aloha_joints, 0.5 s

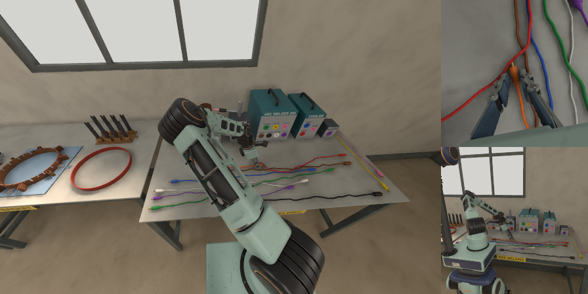R joints -42 63 -56 108 42 34 57, 504 -118 805, 2 -42 -91, -100 -5 0, 23. Torso joints 344. Base. Head -4 46. Camera 0 129 1482, 69 -5 -72, -7 -100 0
[-0.730, 1.097, -0.969, 1.888, 0.740, 0.593, 0.989, 0.17, 0.344, 0.000, 0.000, 0.000, -0.071, 0.802]

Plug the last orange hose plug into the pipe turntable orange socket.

[-0.731, 1.095, -0.969, 1.892, 0.740, 0.590, 0.988, 0.00, 0.344, 0.000, 0.000, 0.000, -0.068, 0.801]
